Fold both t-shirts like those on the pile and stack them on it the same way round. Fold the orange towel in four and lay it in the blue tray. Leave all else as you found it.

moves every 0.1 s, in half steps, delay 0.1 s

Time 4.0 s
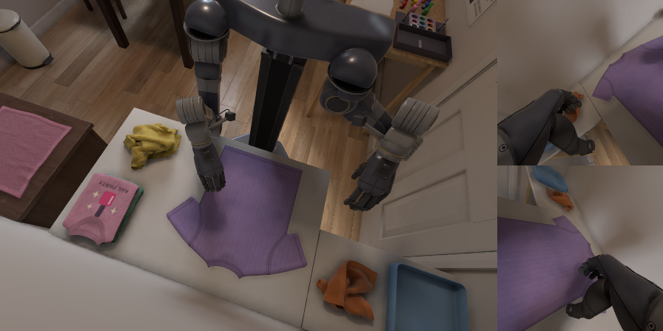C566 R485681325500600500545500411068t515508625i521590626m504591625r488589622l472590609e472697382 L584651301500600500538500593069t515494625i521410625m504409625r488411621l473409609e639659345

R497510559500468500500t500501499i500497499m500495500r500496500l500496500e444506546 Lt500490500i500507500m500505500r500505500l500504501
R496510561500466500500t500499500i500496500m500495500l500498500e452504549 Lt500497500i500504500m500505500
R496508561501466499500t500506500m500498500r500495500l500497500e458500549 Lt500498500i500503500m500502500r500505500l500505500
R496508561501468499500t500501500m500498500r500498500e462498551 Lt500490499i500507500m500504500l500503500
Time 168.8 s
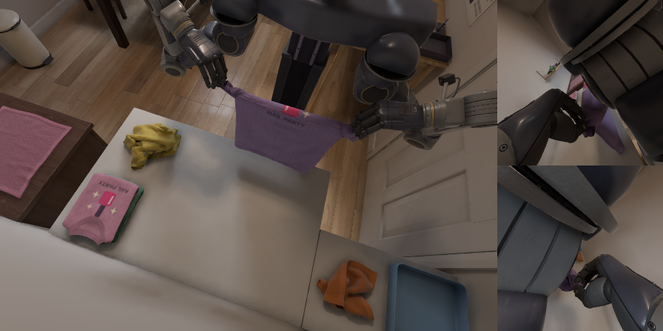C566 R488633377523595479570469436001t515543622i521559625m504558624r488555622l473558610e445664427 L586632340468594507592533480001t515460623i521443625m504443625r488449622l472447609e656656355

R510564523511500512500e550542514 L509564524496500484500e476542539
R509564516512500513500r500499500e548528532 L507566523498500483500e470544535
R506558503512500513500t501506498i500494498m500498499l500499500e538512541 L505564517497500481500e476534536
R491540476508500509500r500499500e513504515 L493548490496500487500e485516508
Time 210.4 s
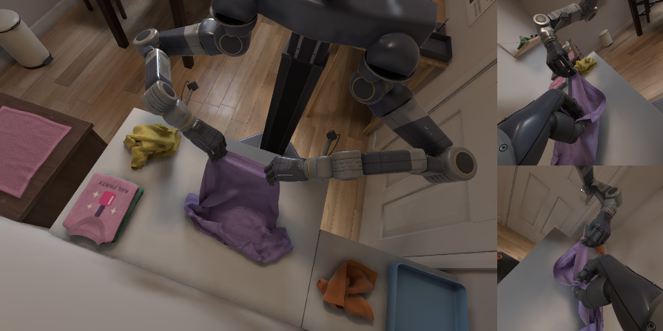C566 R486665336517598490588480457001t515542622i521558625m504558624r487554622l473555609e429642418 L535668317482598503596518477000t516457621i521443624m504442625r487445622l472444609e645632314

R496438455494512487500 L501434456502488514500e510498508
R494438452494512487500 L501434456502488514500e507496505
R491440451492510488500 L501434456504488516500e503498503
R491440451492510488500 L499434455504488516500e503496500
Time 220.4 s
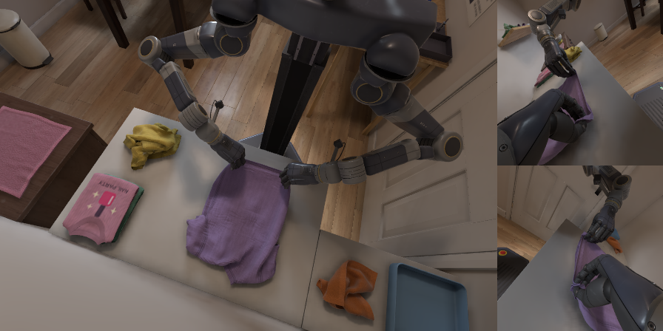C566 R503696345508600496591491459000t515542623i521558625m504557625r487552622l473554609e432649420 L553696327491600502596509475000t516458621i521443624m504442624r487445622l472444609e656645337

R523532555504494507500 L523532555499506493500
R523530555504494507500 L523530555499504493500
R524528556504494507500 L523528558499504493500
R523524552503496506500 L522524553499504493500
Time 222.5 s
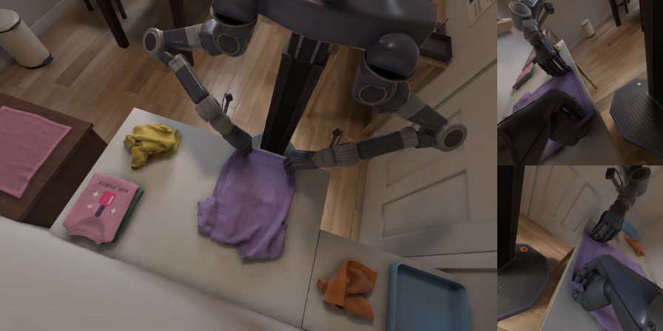C566 R507707362502600499593498464016t515532624i521563625m504563625r488562622l473564609e434647430 L562707343499600501596502470018t515469624i521436625m504436625r487437621l472434609e661642346

R485500508t500489500i500511500m500512500r500510500l500510500 L516500496t500510500i500490500m500489500r500490500l501490500
R487500506t500497500i500503500m501505500r500505500l500504500 L516500496t500503500i500495500m500495500r500497500l500497500
R485500508t500490500i500510500m501513500r500511500l500511500 L516500496t500510500i499488499m500487499r500490500l500490500
R485500508t500496500i500503500m501507500r500505500l500505500 L516500496t500503500i499495500m500494500r500497500l500497500
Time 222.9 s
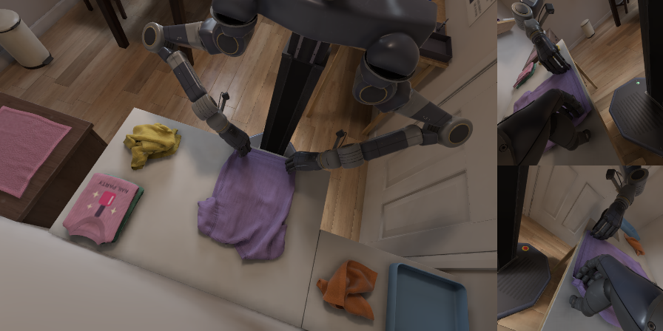C566 R504707363502600499593498464036t515522624i521573625m504574625r488572622l473574610e433644433 L565707342498600501596502470036t515478624i521426625m504426625r487428622l472426610e663639348

R485500508t500489500i500511500m500514499r500511500l500511499 L516500496t500510500i499489500m500488500r500490500l500490500
R487494506t500490500i500512499m500513499r500509500l500509499 L513494496t500510500i500492500m500493500r500490500l501493500
R490470501i500511499m500511499l500507500 L507470493i501493500m500495500
R492444491t500497500i500502500m500500501l500502500 L501444489t500504500i501499500m500500501r500497500l500497499
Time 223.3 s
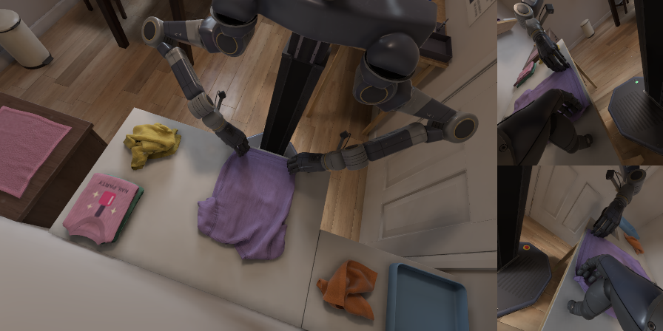C566 R500706364502600499593498464063t515510624i521587625m504590624r487584622l473587609e433641435 L568706341499600501596502471060t515489625i520414625m504414625r487416622l473415610e665635349

R480442478499502499500i500497500m500494501 L500442470500498503500i500502500m500501500
R466452466499504496500t500501500i500495501m500496501r500499500l500498500 L499452452501496504500t500499500i500503500m500502500r500501500l499499500
R459456461499506496500m500495500 L500456441501494504500t500494499m500501499l500502500
R459458461499506496500t500506500i500497500m499500500 L500458438501494504500t500499500i500502500m500502500r500502500l500502500
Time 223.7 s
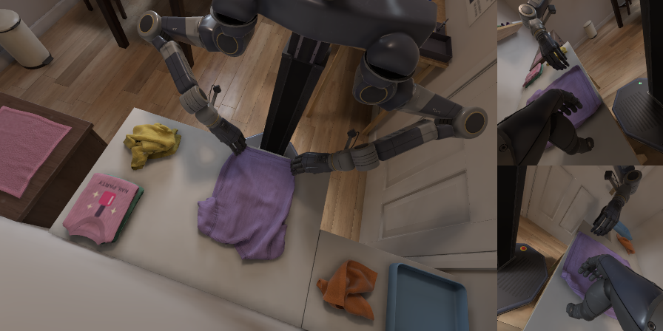C566 R495694358504600498592496462062t515509624i521585625m505587625r488585622l473586609e431637433 L568694333496600501596504473060t515490625i521415625m504415625r487415622l472413609e665631347

R459458461499506496500t500501500m499497500r500499500 L500458441501494504500t500497500i500503500m500502500
R459458461497506497500t500503500m500499500r500498500l500499500e489484485 L501456442501494504500t500501500i500501500m500500501
R458458463497506497500t500507500i500496500m500497500 L501456442501494504500i500501500m500501500r500501500
R461460466497506497500t500499500i500499500r500499500 L501460445500496503500e494488476
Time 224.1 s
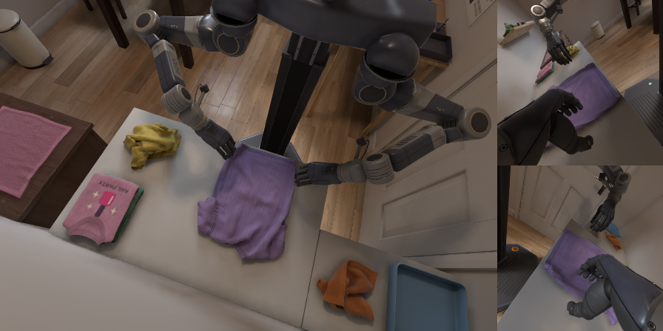C566 R486685349506600497590493458056t515513624i521583625m504584625r488583622l473585609e429634430 L568684319493600502597507477056t515488624i521418625m504416626r487417622l472415609e664629343

R478474479 L500476467500498503500e496492484
hold
R500500503500500500500i500501500 L501500501
R500500503
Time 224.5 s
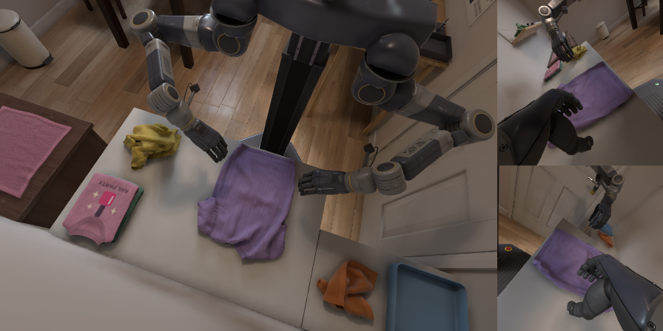C566 R482680345508600496589491456055t515512624i521582625m504583625r488583622l473585609e428633429 L568680313491600502597509478056t515489624i521418625m504417625r487417622l472415609e664628341

hold
hold
hold
R496500466501506501500t500501500m500499500 L486500472499490499500m500501500l500501500
R490502433501512501500i500499500m501500500r500499500l500499500 L470500443499480496500t500499500m500501500r500501500
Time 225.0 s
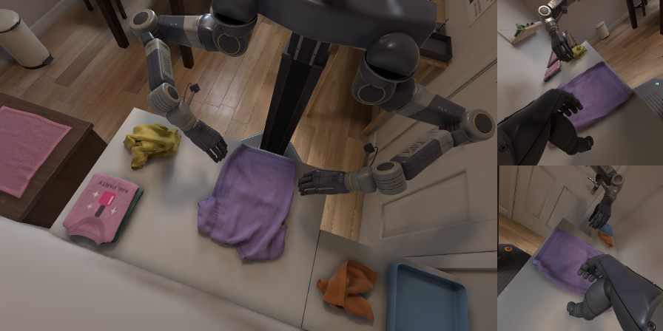C566 R482680345508600496589492455056t515511624i521582625m504583625r488583622l473585609e427634426 L567680312491600502597509479056t515489624i521418625m504417625r487417622l472415609e663628339

R487504417503514503500t500506500i500497500m500499500e482490424 L462504429500476497500t500494500i500503500m500501500l500501500e473490438
R488504419501516504500t500501500i500499500r500499500e485486424 L461504430500476497500t500499500i500501500r500501500l500501500e469486442
R489504420501516504500m500498500e491490427 L462504435499476496500i500501500m500501500r500501500e467488443
R492506423500514503500t500499500i500500501r500499500l499499500e496494428 L462504437497474497500t500501500m500501500r500501500l500501500e464488446
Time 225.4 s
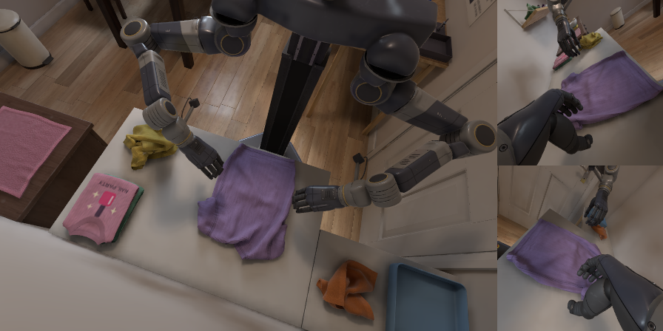C566 R479681326505600498584495446052t515514624i521580625m504582625r488582622l473584609e424632409 L559681297494600501600506497052t515486624i521419625m504418625r487418622l473416609e656626325

R494508422500514503500i500499500e500494429 L460506436499474499500m500501500r500501500e463488447
R492510420500516503500i500499500r500499500l500499500e505496428 L459510437499476499500t500499500r500501500
R492514420500514503500e509498430 L459514437499478496500i500501500m500501500
R495518423501512504500t500501500i500499500 L460518439499478496500r500501500l500501500
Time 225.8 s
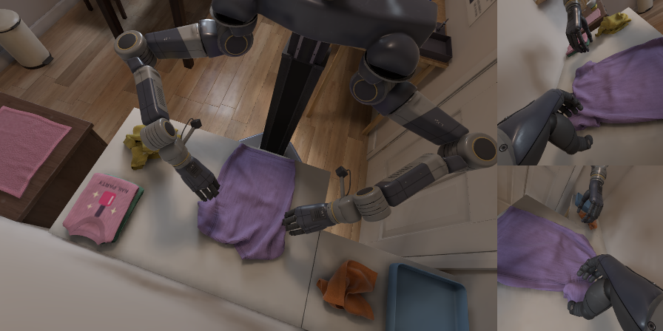C566 R477684309503600498577497437052t515513624i521580625m504581625r488581622l472583609e425631393 L551684282497600500599503515052t515486624i521419625m504419625r487419622l473417609e647623314

R496522425500514503500i500499500m500499500 L459524443499478499500
R498528426501514501500m499500500r500499500l500499500 L459528446500478500500t500499500
R499532428500512503500m500499500e524508435 L459532446500478497500m500501500e444506462
R502530434500512503500e525506439 L460532450500480497500e444504465
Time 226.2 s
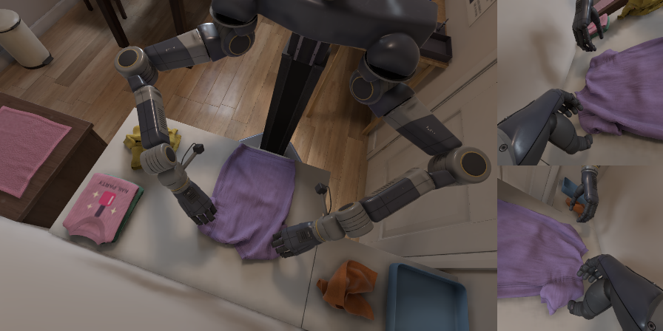C566 R477689292501600500571499430050t515514624i521579625m504580625r488580622l473582609e430632379 L542689269499600500595501532051t515486624i521420625m504420625r487420622l473418609e636625305

R499518460e517506463 L476520471499488499500
R501504489
hold
hold
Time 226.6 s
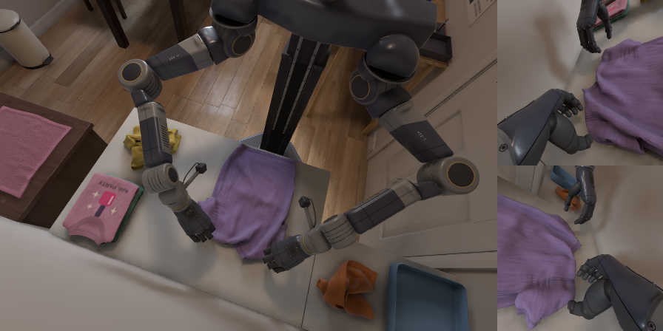C566 R477693284500600500568500427050t515514624i521579625m504579625r488580622l473582609e432633374 L537693263500600500592500539050t515485624i521420625m504421625r487420622l473418609e632625303

R500500503
hold
R500502500
hold
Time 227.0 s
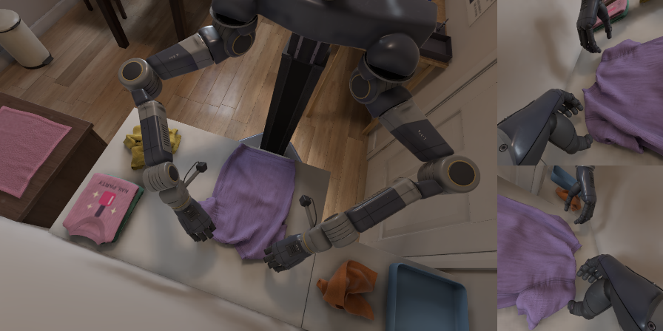C566 R477693284500600500568500427050t515514624i521579625m504579625r488580622l473582609e432633374 L537693263500600500592500539050t515485624i521420625m504421625r487420622l473418609e632625303

L500498503
R500498503
hold
hold
R501510499500498500500 L493506495500510500500i500501500r500501500
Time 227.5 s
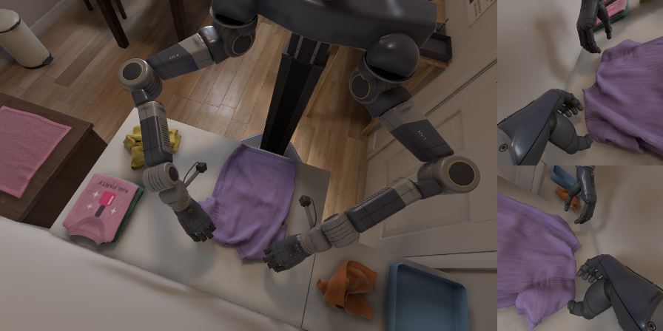C566 R476693284500600500568500427050t515514624i521579625m504579625r488580622l473582609e432633374 L537693263500600500592500539050t515485624i521420625m504421625r487420622l473418609e632625303

R504522496500494500500t500501500i500499500r500499500 L488514490500520500500l500501500
R504526496500492500500m500499500 L488522490500522500500
R502526496500492500500m499500500l500499500 L492526494500520500500r500501500
R503526497500492500500m500499500 L496526498500518500500i500501500m500501500
